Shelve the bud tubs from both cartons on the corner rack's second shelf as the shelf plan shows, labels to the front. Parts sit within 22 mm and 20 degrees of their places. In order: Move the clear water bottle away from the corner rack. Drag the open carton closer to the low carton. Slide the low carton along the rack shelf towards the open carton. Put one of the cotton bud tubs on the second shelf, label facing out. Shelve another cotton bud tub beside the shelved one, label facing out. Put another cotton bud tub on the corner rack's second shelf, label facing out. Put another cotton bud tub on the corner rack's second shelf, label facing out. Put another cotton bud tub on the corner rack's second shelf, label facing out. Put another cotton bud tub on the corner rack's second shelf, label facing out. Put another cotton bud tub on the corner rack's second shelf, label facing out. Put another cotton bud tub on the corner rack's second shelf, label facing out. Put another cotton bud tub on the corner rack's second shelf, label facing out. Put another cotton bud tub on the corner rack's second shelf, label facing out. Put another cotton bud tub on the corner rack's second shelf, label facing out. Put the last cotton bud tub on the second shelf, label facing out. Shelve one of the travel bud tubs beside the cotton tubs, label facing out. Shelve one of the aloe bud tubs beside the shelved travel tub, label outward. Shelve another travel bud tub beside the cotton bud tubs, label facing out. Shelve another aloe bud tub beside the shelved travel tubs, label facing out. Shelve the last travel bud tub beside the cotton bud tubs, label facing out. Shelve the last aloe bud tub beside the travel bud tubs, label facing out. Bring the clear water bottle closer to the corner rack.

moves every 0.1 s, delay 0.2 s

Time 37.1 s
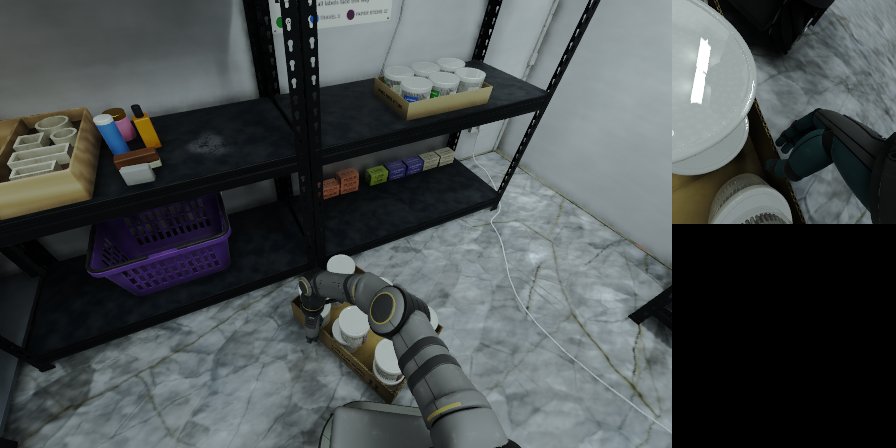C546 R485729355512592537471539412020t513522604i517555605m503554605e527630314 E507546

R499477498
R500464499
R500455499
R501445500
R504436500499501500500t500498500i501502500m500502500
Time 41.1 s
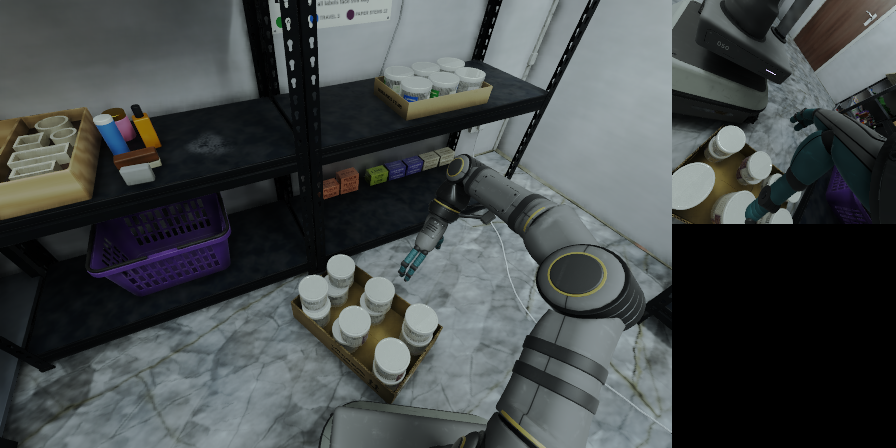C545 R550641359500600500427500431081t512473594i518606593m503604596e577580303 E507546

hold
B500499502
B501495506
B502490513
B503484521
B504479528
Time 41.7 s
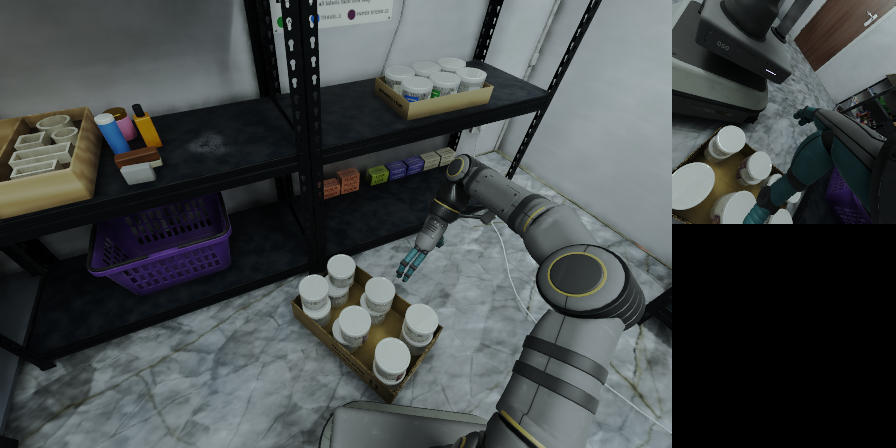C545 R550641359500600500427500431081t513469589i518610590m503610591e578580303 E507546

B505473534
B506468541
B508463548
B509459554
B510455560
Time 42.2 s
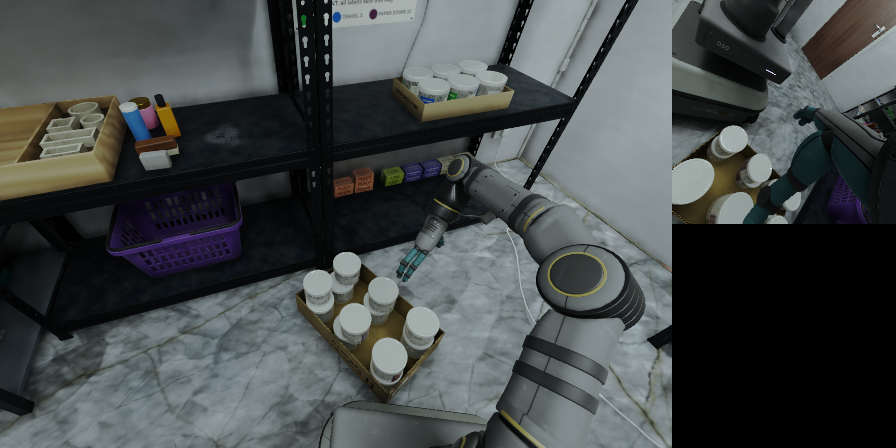C545 R546639360500600500428500430081t513469589i518610590m503610591e574579304 E507546

B511451565
B513447570
B514443574
B514440578
B515438581
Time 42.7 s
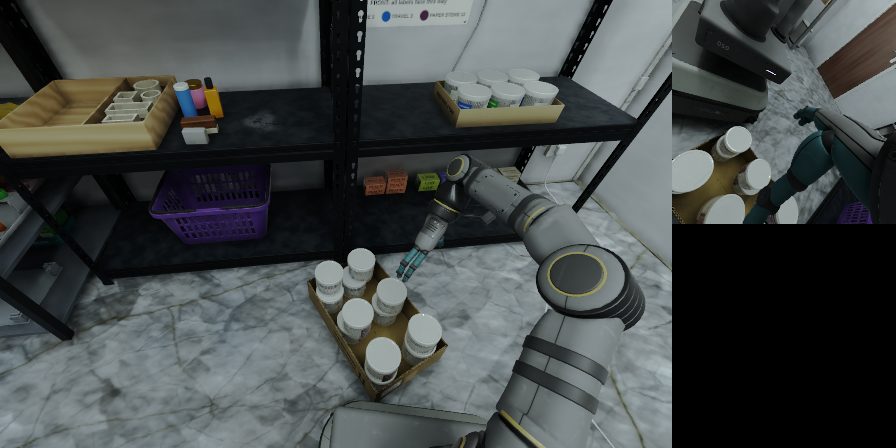C546 R550640353500600500429500430081t513469589i518610590m503610591e578580298 E507546

B516436585
B517434587
B516433589
B517432589
B517432590
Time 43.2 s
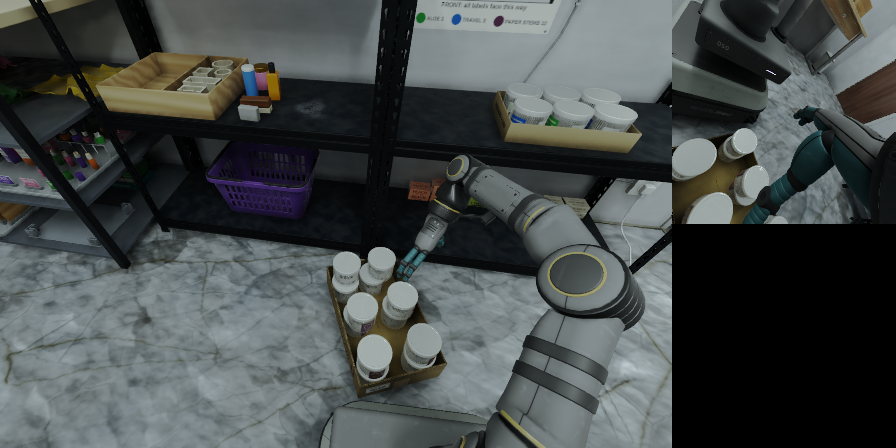C546 R548642359500600500429500430081t513469589i518610590m503610591e577581303 E507546

B517431590
B517432590
B517433588
B517435586
B516436584
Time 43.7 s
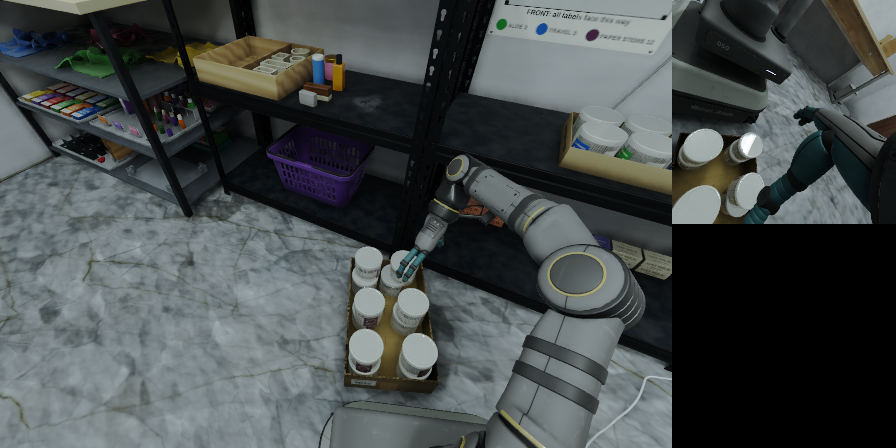C546 R551642358500600500429500430081t513469589i518610590m503610591e580582303 E507546

B515438581
B514441577
B513445573
B512448569
B511452564
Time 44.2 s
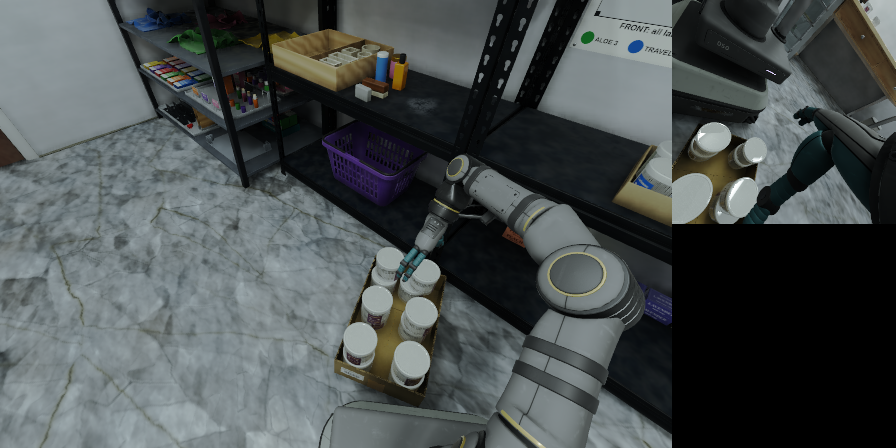C546 R548640358500600500429500430081t513469589i518610590m503610591e577580303 E507546

B510455559
B509460553
B507465546
B506470539
B505475533
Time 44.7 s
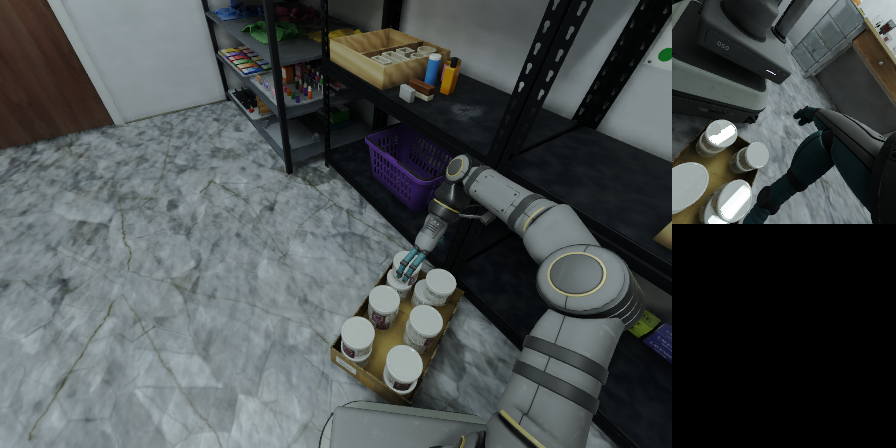C545 R550640359500600500429500430081t513469589i518610590m503610591e579580304 E507546

B504480526
B503485519
B502491512
hold
hold
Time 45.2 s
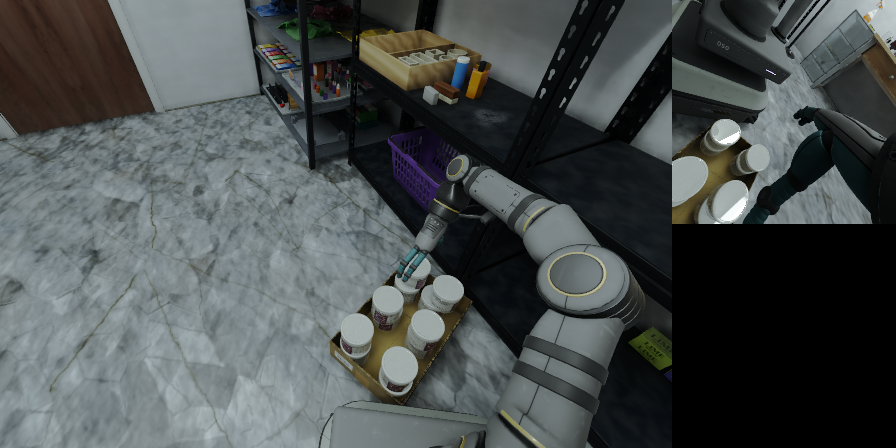C546 R548642358500600500428500431081t513469589i518610590m503610591e576581302 E507546

hold
hold
B500499501
B501493509
B502483522
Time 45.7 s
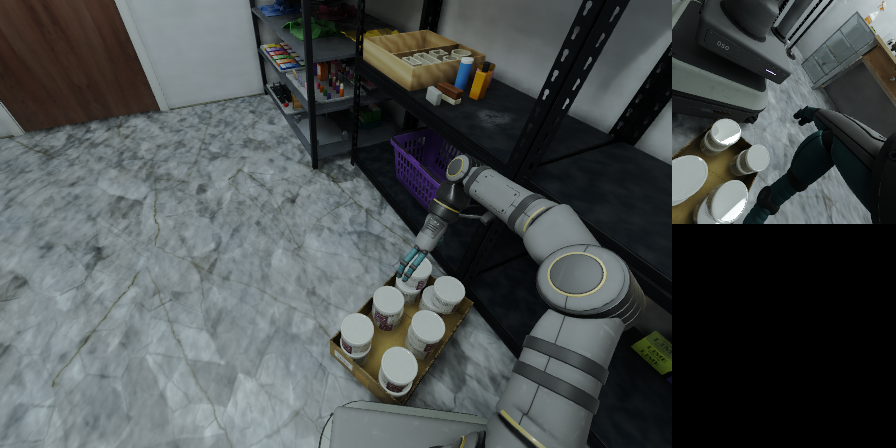C545 R548637359500600500427500431081t513469589i518610590m503610591e575577303 E507546

B503471537
B504460551
B506451562
B507445571
B508441576
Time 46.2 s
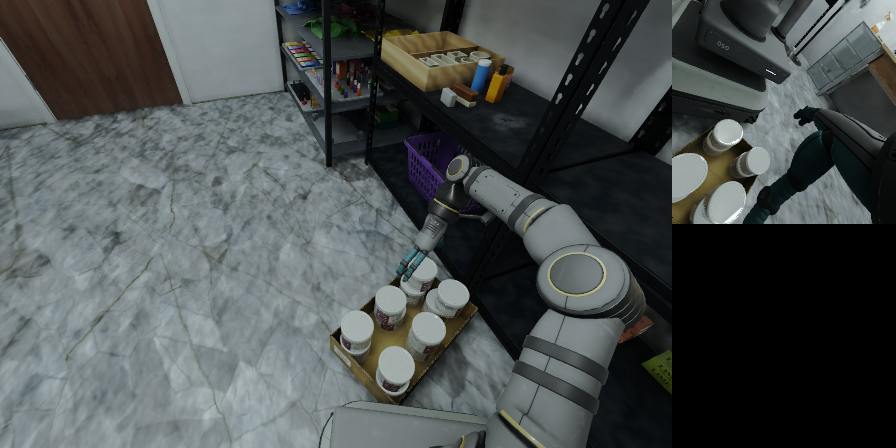C546 R547643356500600500428500431081t513469589i518610590m503610591e575582301 E507546

B509439578
B509440577
B508444572
B506451564
B505459553
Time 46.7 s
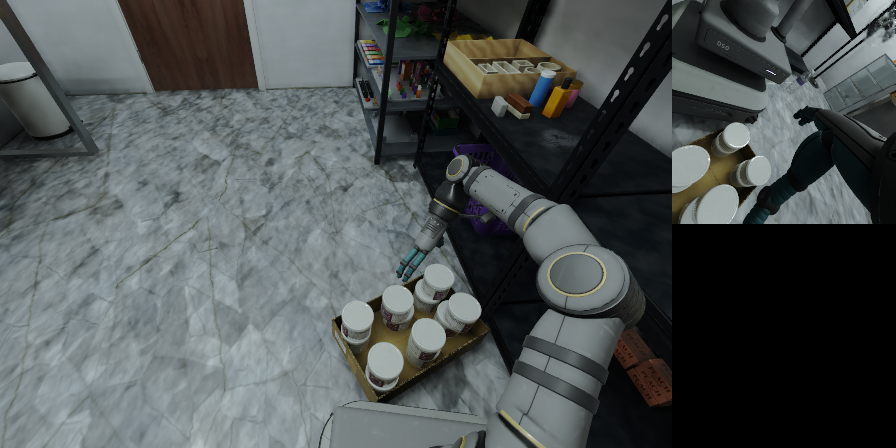C545 R550639356500600500427500432081t513469589i518610590m503610591e579578301 E507546

B504469541
B502480526
hold
hold
hold
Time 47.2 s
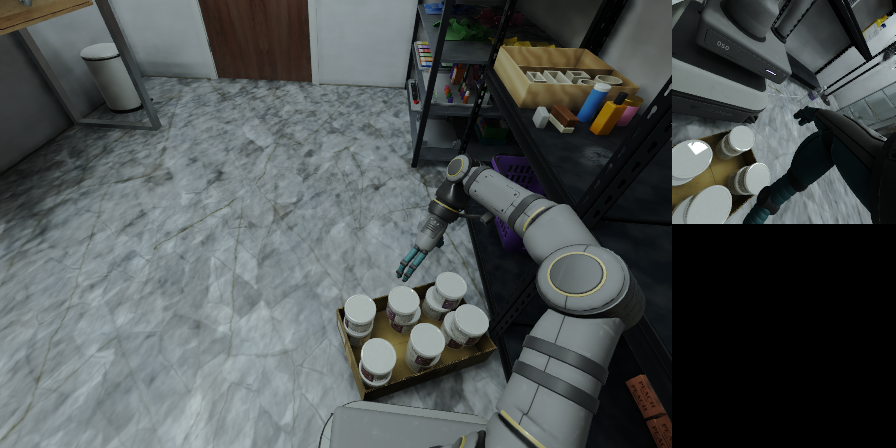C547 R545644355500600500428500431081t513469589i518610590m503610591e572583300 E507546

hold
hold
E492500
E471500
E440500
E406499
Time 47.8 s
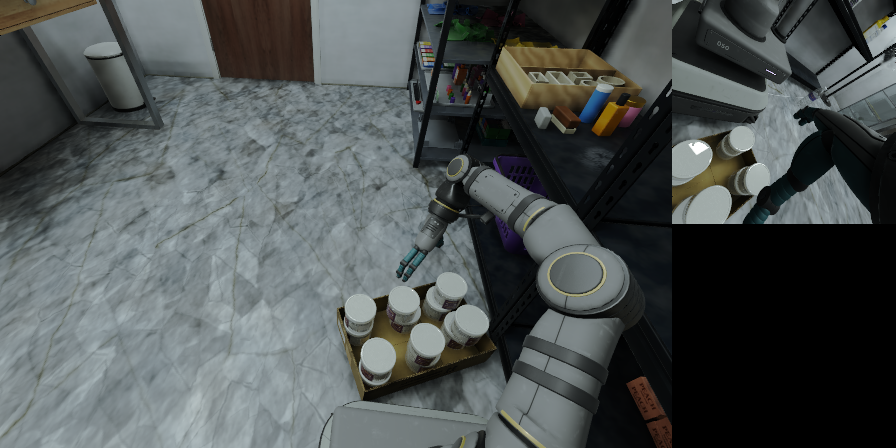C545 R546640360500600500427500432081t513469589i518610590m503610591e573579304 E506546

E376499
E354499
E342499
E340499
E350499
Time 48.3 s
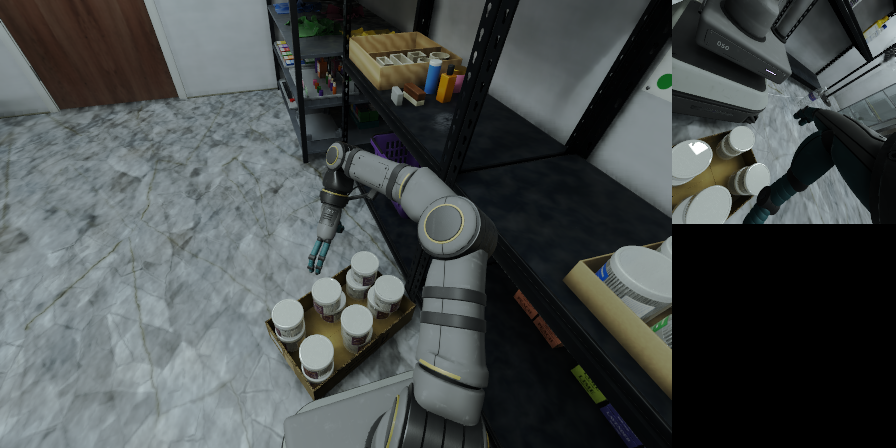C545 R497640365500600500458500409081t513469589i518610590m503610591e543580323 E480545

E371499
E401499
E437499
hold
hold
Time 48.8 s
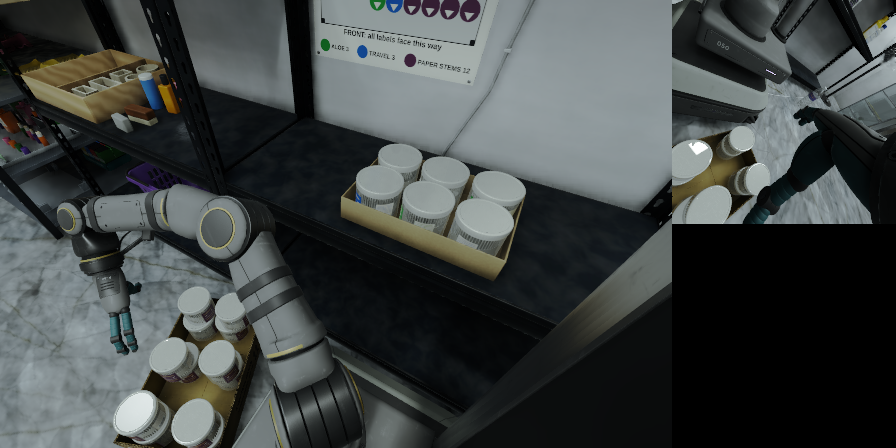C546 R402645322500600500534500406081t513469589i518610590m503610591e465585325 E440545

hold
hold
hold
hold
R512490513501511498500t499501502i500497502m500498502
R524480526502523496500t499504505i500494505m500495504
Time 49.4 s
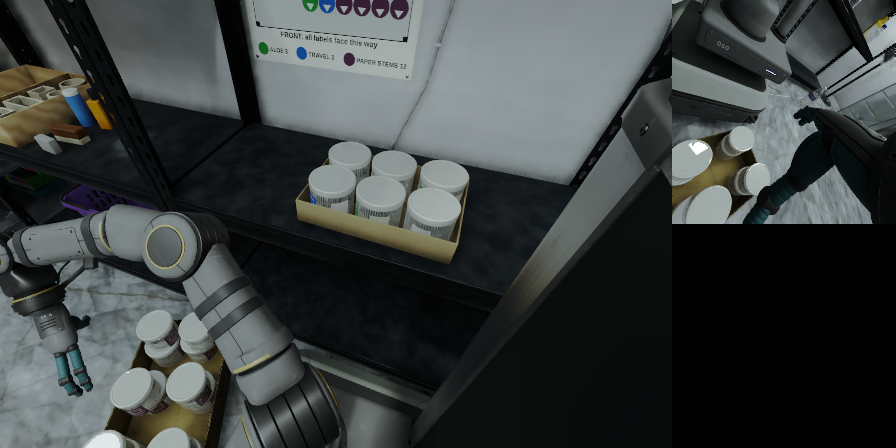C545 R385642309500600500549500413081t513469589i518610590m503610591e446582322 E431545

R536469539503534495500t500504504
R542465544503539494500t500504503i500495504m500495504
R545462547502541494500
R546461547501541494500t500502501
R547460547501542495500t500502501
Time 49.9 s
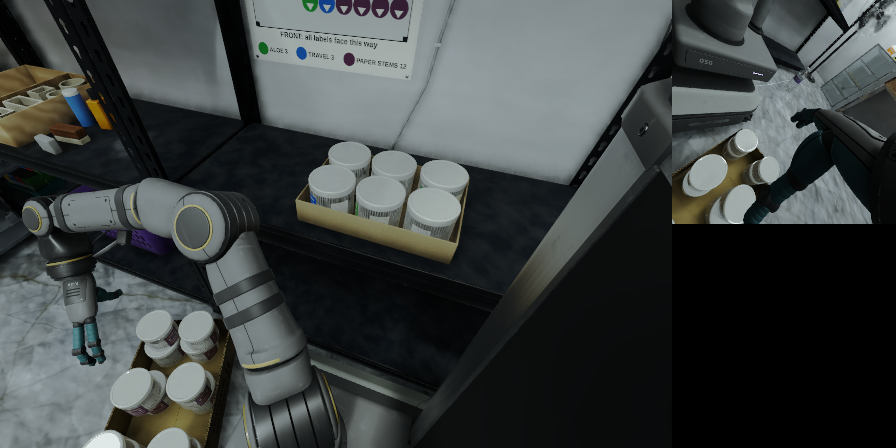C545 R396633321505600502516501401081t513473593i518604595m503604596e458574324 E431545

R548459546501542496500
R550459545501542497500i500497502m500498501
R551460543500541497500t500499500i500499500m501500500
R552461541500541498500t500501501i500498501m500498500
R553462539500542498500t500507504i500495502m500497501
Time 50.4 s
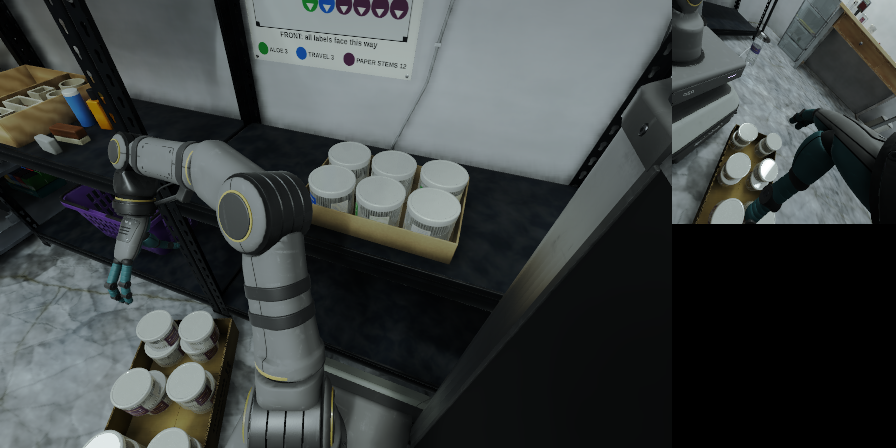C545 R415617339511599499460503408081t513475595i518601597m503602597e477562318 E431545

R555463536501542498500t500500499i500501500m500501500
R557464534501542498500t500499500i500503499
R558466530501542498500t500498499i500504498
R560468528501542499500t500499500
R562471524501542499500
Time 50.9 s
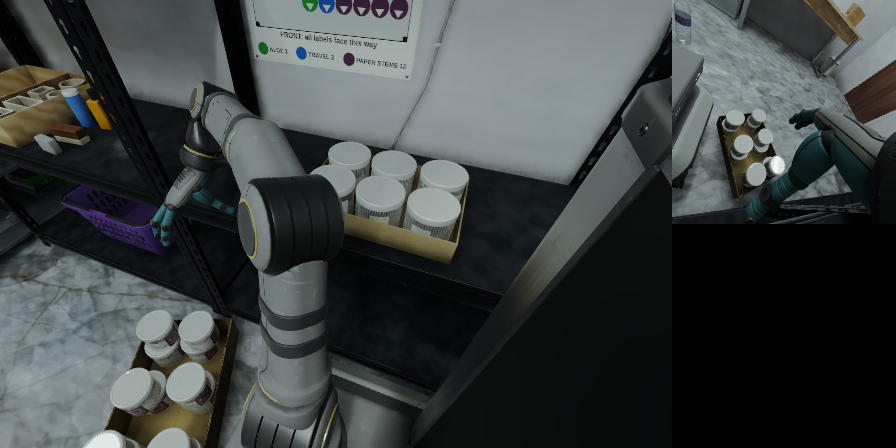C545 R436602354511599493417505445081t513476596i518601597m503603597e486554306 E431545

R563473522502541499500
R565475518502541498500
R566477516502541498500
R568479512501542498500
R569482509501542498500
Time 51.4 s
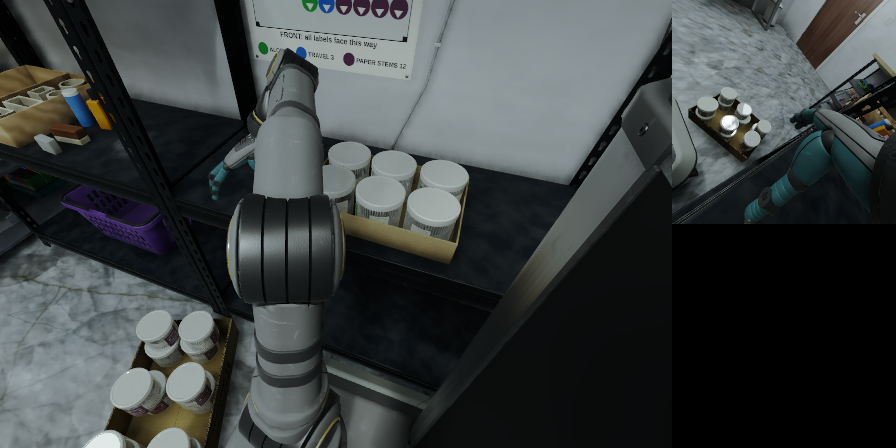C545 R460591363507599490400507499081t513476596i518602596m503603597e487550295 E431545

R570484506501542498500
R572486503502542498500
R573488500502542498500
R574490497502542499500
R575492494502542498500
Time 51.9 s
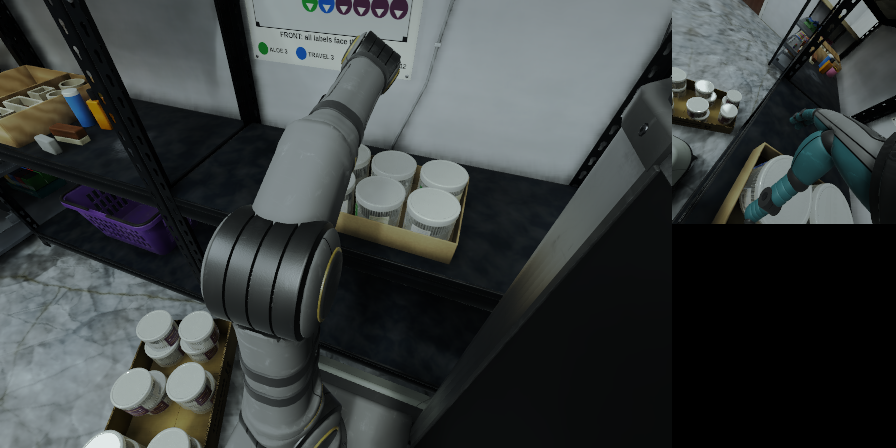C545 R488585366502599489416508554081t513476596i518602596m503603597e486549288 E431545

R576494492502542498500
R576495489502541498500
R577496487502542498500
R577497485502542498500
R577498483503542498500
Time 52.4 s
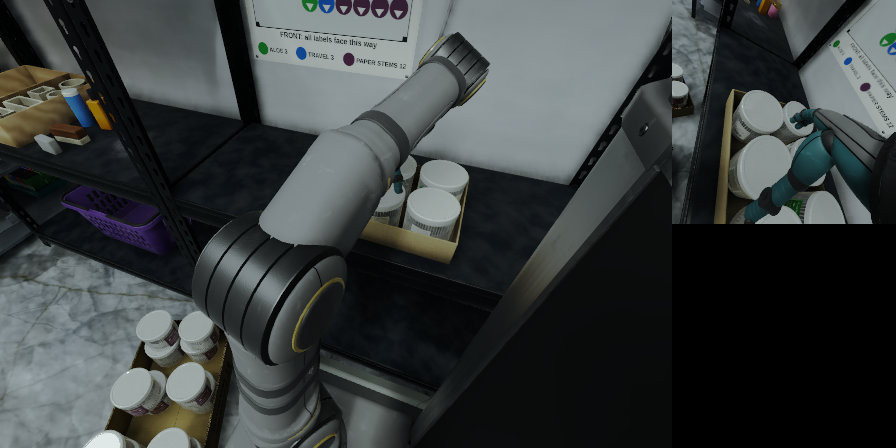C545 R518582364498600491459507591081t513476596i518602596m503603597e486549284 E431545

R576498481503541497500
R575497481504541497500
R570496482504539496500
R562496484503535496500
R542497488502524497500
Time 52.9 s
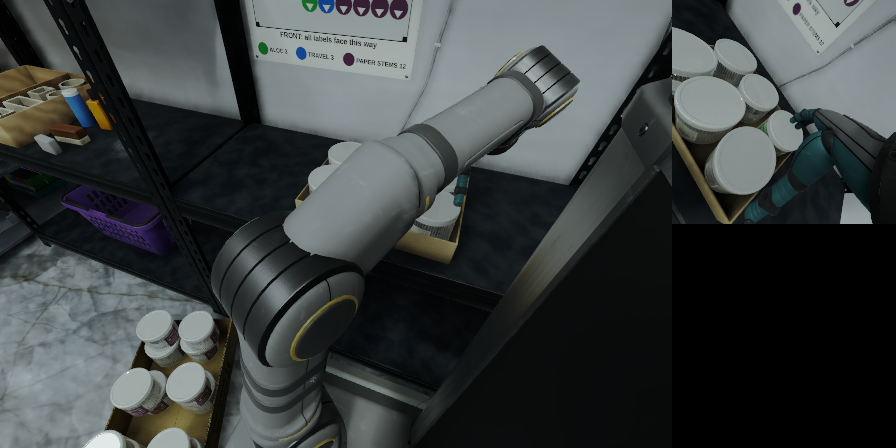C545 R548581357497600497515503599081t513476596i518602596m503603597e489549284 E431545

R523498494
hold
R502500500500502499500
hold
hold
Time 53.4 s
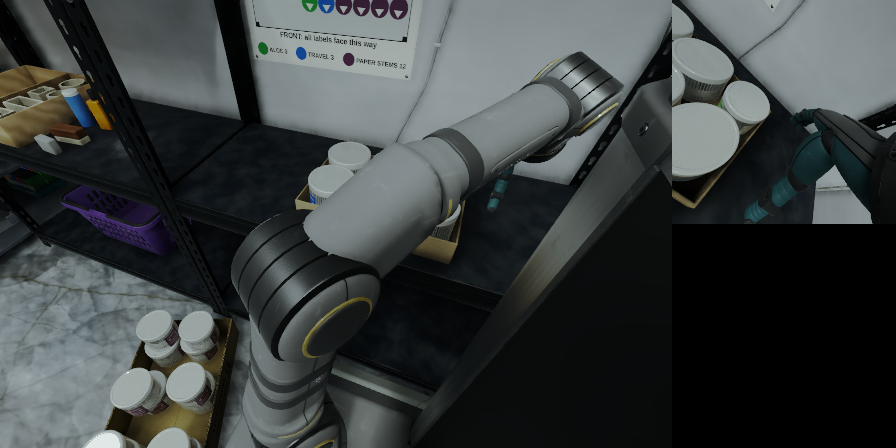C545 R562580354499600500540500592081t513476596i518602596m503603597e491549285 E431545

hold
R498516500
R498533500
R498548500500499500500
R499554500
R497552501
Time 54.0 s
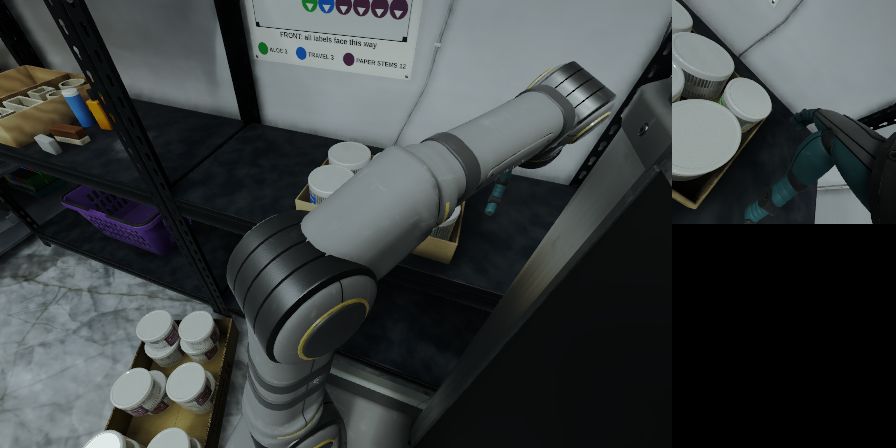C545 R562584354500600500541500591081t513476596i518602596m503603597e491549284 E431545

R495546501
R489531504
R483517506
R479506508
R477502509
